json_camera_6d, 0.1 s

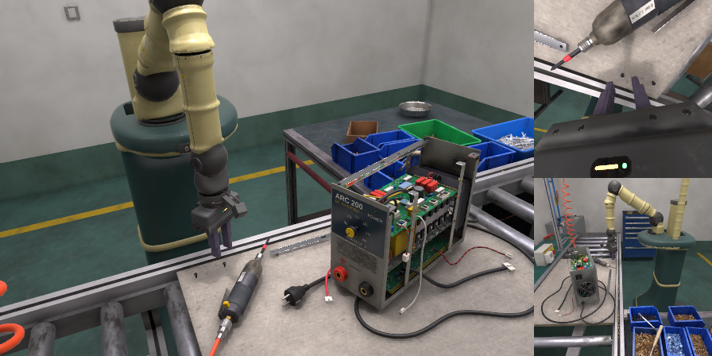R -103 157 935, 6 89 46, -55 42 -73, 30. Camera 670, -6 -89 -46
{"arm": {"position": [-0.103, 0.157, 0.935], "rotation": [0.835, 0.205, -0.510, -0.546, 0.418, -0.726], "gripper": 0.030}}

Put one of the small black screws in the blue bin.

{"arm": {"position": [-0.101, 0.168, 0.941], "rotation": [0.835, 0.205, -0.511, -0.546, 0.418, -0.726], "gripper": 0.030}}
